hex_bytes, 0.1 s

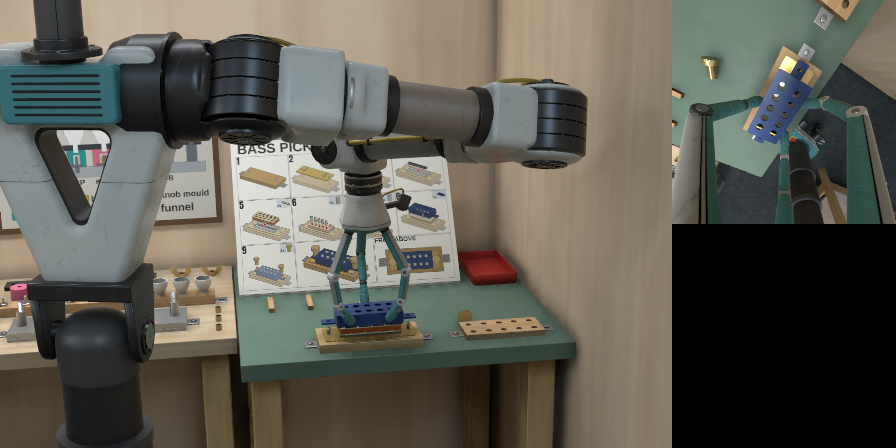R 37 597 1585, 2 100 0, 11 0 -99, 63, tips 0 -42 199, 30 19 200, -31 19 200. Base. Camera 653, -1 27 96, 100 3 0

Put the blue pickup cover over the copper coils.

8037FE810800800800B94800800800800800800800800800800800800
